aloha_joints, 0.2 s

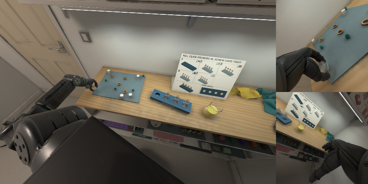R joints -65 60 93 126 91 -81 6, 308 -477 1174, 0 0 -100, 100 0 0, 81, tips 13 -10 103, 18 89 104, 3 90 105, -11 90 102, -24 88 86. L joints -39 51 40 96 62 -50 -3, 337 595 912, 1 0 -100, -96 -29 -1, 32, tips 13 -14 105, 20 -57 106, 5 -61 105, -8 -34 55, -18 -32 50. Torso joints 809. Base. Head 32 52. Camera 114 40 1473, 52 33 -78, 53 -85 0
[-0.681, 0.882, 0.703, 1.674, 1.081, -0.877, -0.054, 0.40, 0.013, -0.014, 0.105, 0.020, -0.057, 0.106, 0.005, -0.061, 0.105, -0.008, -0.034, 0.055, -0.018, -0.032, 0.050, -1.132, 1.039, 1.620, 2.201, 1.580, -1.405, 0.100, 1.00, 0.013, -0.010, 0.103, 0.018, 0.089, 0.104, 0.003, 0.090, 0.105, -0.011, 0.090, 0.102, -0.024, 0.088, 0.086, 0.809, 0.000, 0.000, 0.000, 0.563, 0.902]

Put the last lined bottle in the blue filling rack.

[-0.681, 0.881, 0.703, 1.674, 1.081, -0.877, -0.054, 0.19, 0.014, -0.025, 0.103, 0.020, -0.055, 0.105, 0.005, -0.056, 0.104, -0.009, -0.034, 0.055, -0.018, -0.033, 0.049, -1.132, 1.039, 1.620, 2.201, 1.580, -1.405, 0.100, 1.00, 0.013, -0.010, 0.103, 0.018, 0.089, 0.104, 0.003, 0.090, 0.105, -0.011, 0.090, 0.102, -0.024, 0.088, 0.086, 0.809, 0.000, 0.000, 0.000, 0.562, 0.901]
